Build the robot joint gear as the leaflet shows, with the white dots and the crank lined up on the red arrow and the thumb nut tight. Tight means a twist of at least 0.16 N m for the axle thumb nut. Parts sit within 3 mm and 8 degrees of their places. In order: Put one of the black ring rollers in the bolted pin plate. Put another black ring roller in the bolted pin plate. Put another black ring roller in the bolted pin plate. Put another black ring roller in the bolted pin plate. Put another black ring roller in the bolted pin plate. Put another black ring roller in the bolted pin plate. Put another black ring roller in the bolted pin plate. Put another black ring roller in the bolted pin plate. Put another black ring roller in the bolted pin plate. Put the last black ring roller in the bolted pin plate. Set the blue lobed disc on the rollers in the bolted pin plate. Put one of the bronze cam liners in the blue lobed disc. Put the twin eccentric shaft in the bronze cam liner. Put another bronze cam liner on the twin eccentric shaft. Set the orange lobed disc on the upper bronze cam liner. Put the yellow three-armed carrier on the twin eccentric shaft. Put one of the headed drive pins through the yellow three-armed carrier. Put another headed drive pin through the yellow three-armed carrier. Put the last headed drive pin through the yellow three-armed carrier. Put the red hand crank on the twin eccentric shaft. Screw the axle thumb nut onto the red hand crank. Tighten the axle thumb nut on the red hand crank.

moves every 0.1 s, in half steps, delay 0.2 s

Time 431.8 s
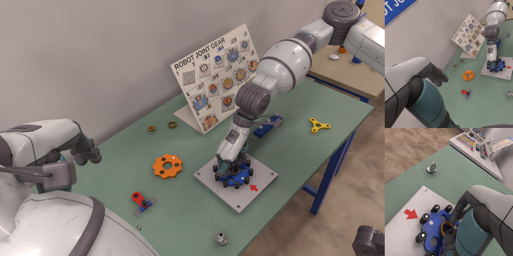C544 R513696394503600498426500432015t524533634i526581636m508556579e613622489 L449584304500600500508500400119t521514652i530370654m506370654e512614249

R500504500502500501500
R499504502
R499502502505500504500
R500504500508500506500
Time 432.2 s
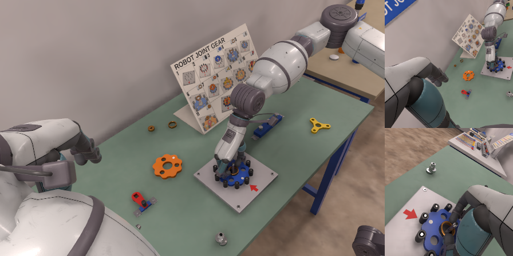C544 R513697394505600496426501432015t524533634i526581636m508556579e613623489 L449584304500600500508500400119t521514652i530370654m506370654e512614249

R501502498508500506500
R503502497506500505500
hold
hold
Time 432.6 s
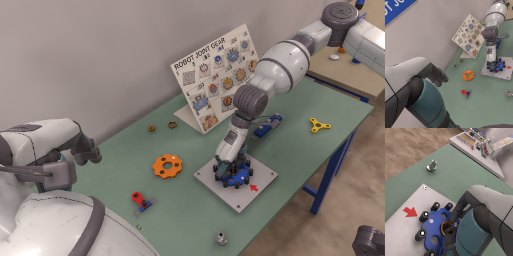C544 R512698394501600500426501432015t524533634i526581636m508556579e613620488 L449584304500600500508500400119t521514652i530370654m506370654e512614249

hold
Rt500503499i501496498
Rt499500500i500499500
Rt500499500i500501500
hold
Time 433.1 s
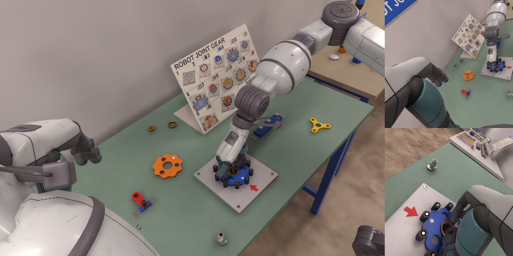C544 R513698394501600501426501432015t524533634i526581636m508556579e613620488 L449584304500600500508500400119t521514652i530370654m506370654e512614249

Rt501498500i500502500
R500502500t500496500i499505500m500499506
Ri499505499m500500507
Rt500499499m500500507
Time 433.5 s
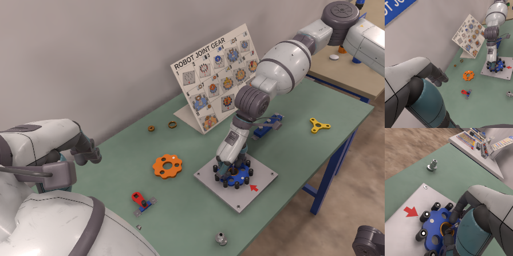C544 R513698394501600501426501432019t524530634i525583636m508555580e613620488 L449584304500600500508500400119t521514652i530370654m506370654e512614249

Rm500499506
Rm500499505
hold
Rm500500501
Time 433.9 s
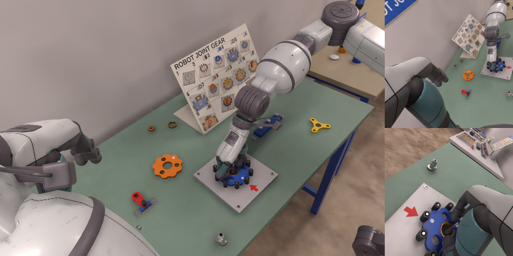C544 R513698394501600501426501433021t524529633i525587635m508554589e613620488 L449584304500600500508500400119t521514652i530370654m506370654e512614249

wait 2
R496472492t500501500i500499500m500500503e498480493
R494448479499504502500t500503500i501497499m500500501e496460486
R489452454499522502500t500505499i501495498m500500497e480444470
R486476436500540500500t500506498i501494498e461454459
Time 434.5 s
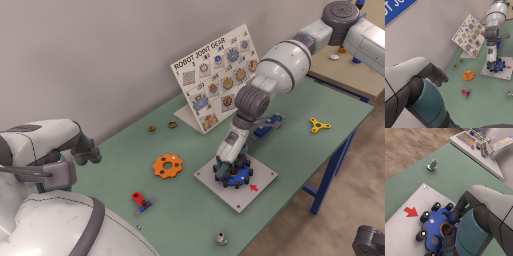C544 R512695393500600501426501433020t524530633i525587635m508554591e612616487 L449585304500600500508500400119t521514652i530370654m506370654e511615249

R483492423500548500500t500499501i500501501m500500503e445484456
R480496412502554501500t500497501i499503502e428524455
R476494404500558503500m500500504e411542441
R472492393500562503500e400520416
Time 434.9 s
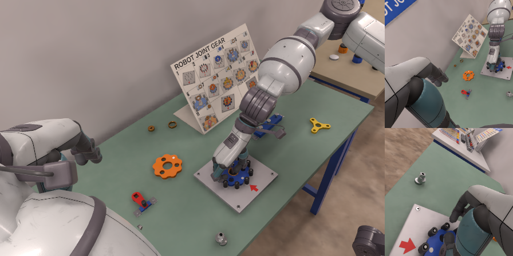C544 R509689379501600500410501456015t524533633i526583634m508554591e601613478 L449584303500600500508500400119t521514652i530370654m506370654e512614249

R471490382500568503500e392486380
R472488372502572504500e387470348
R470490371503572503500e393478335
R475504396503558503500e413518364
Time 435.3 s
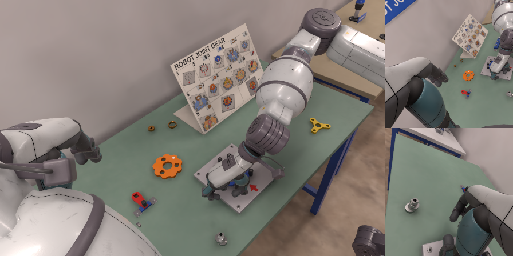C544 R504687357501600499400501502018t524531633i525585635m508554593e580613456 L449585304500600500508500400119t521514652i530370654m506370654e511614249

R486526433503538503500e437560413
R493530471502520501500e464558459
hold
hold
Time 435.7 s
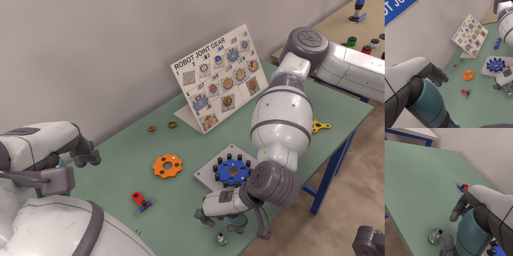C544 R500690337500600499407500537018t524531633i525585635m508554593e566620435 L449585303500600500508500400119t521514652i530370654m506370654e512614249

R501500498
hold
hold
hold
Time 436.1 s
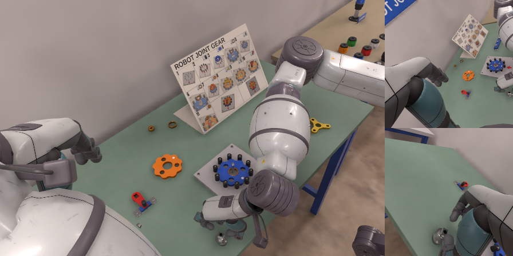C544 R500691337499600500408500538018t524531633i525585635m508554593e566621435 L449584304500600500508500400119t521514652i530370654m506370654e512614249

R499500502
hold
hold
R500504500
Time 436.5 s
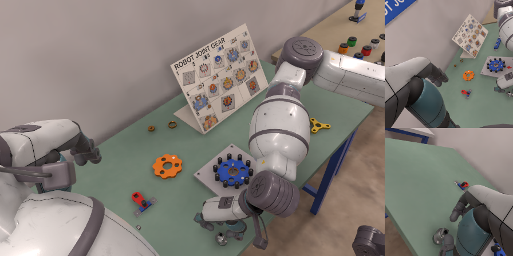C544 R500691337499600500408500538018t524531633i525585635m508554593e566621435 L449584304500600500508500400119t521514652i530370654m506370654e512614249

R501514498500502500500e494530500
R504526498e490554499
R503534497501502498500e492550501
R501532498
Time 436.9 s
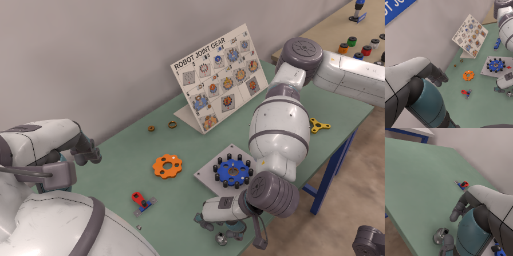C544 R500692337500600500408500539018t524531633i525585635m508554593e565627435 L449584304500600500508500400119t521514652i530370654m506370654e512614249

R500518500
hold
hold
hold
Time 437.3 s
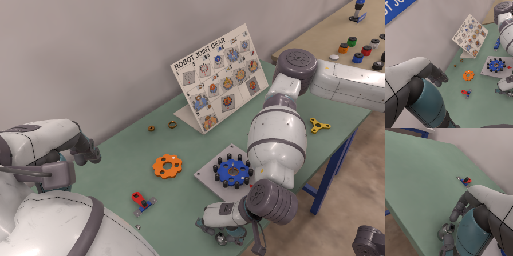C544 R500698337500600500408500540018t524531633i525585635m508554593e564631435 L449585304500600500508500400119t521514652i530370654m506370654e512614249

hold
hold
Rt500503500i501496500
Rt500505500i501495500
Ri501495500
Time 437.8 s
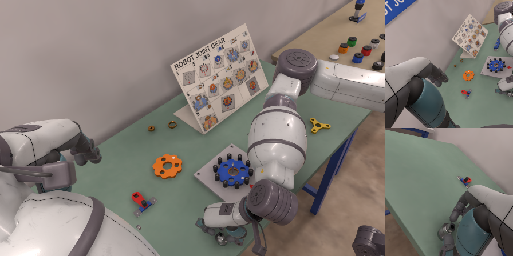C544 R500698337500600500408500540018t524531633i525585636m508554593e564631435 L449585304500600500508500400119t521514652i530370654m506370654e512614249

Ri501495500
Ri500495500
Rt499501500i500495500
Rt499502500i500495500
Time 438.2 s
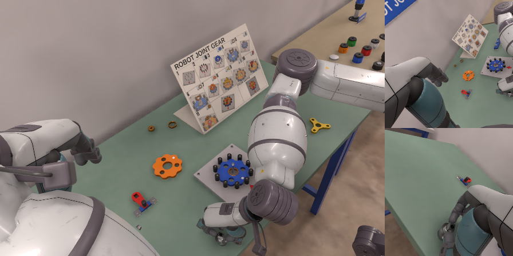C544 R500698337500600500408500540009t525536633i527578636m508554593e564631435 L449584304500600500508500400119t521514652i530370654m506370654e512614249

Rt500503500i501495500
Rt500504500i500500499
Rt500504500i500502500
Rt500501499i500498499
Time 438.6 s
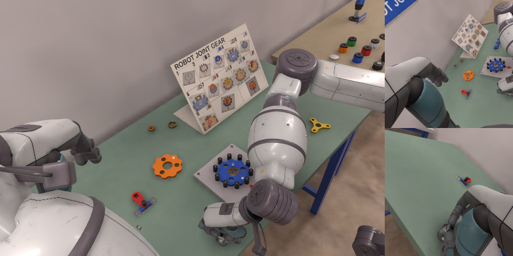C544 R500698337500600500408500540005t524538633i527573636m508554593e564631435 L449584304500600500508500400119t521514652i530370654m506370654e512614249

Rt501502498i501494498m500500497
Rt501504497i501491497m500499496
Rt501506497
R500486506t501508497m500500496
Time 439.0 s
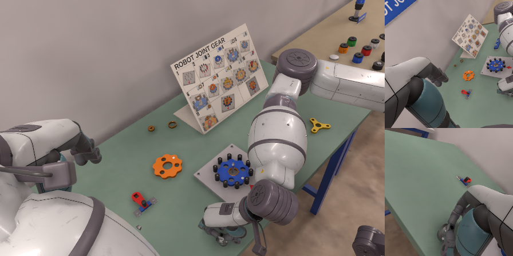C544 R500698337500600500408500540004t524539633i527573635m509554590e564631435 L449584304500600500508500400119t521514652i530370654m506370654e512614249

R505464519500504500500m500500496
R511450549499510502500m500500496
R523452585499518502500m500500496e537470565
R528458613500524500500e548468580
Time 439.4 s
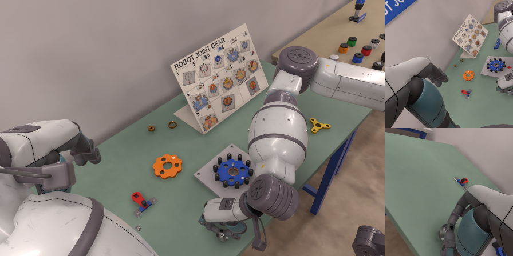C544 R501692341500600500410500543004t524539633i527573636m509554586e566628439 L449585303500600500508500400119t521514652i530370654m506370654e512614249

R530460622501526498500m500500496e554476585
R530460622501526498500e558478583
R530462622501526498500m500501497e561478577
R530462622501526498500e563484577
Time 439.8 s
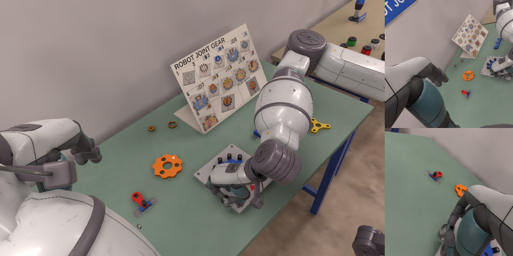C544 R507683366499600500419499558004t524539633i527573636m509554581e578623456 L449584304500600500508500400119t521514652i530370654m506370654e512614249

R532464621501526498500e570466569
R526480600501520498500m500501499e564448551
R516508565501514498500e541470532
R507522532e514500512
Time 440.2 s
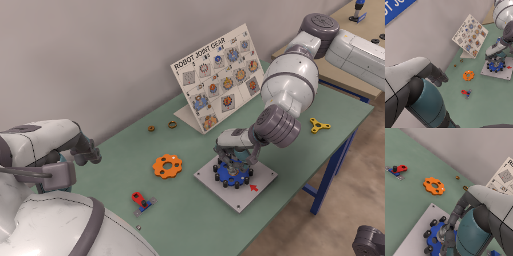C544 R513677390499600500430499571005t524539633i527573636m509555579e592616471 L449584304500600500508500400119t521514652i530370654m506370654e512614249

R502518510e503506505
hold
hold
hold
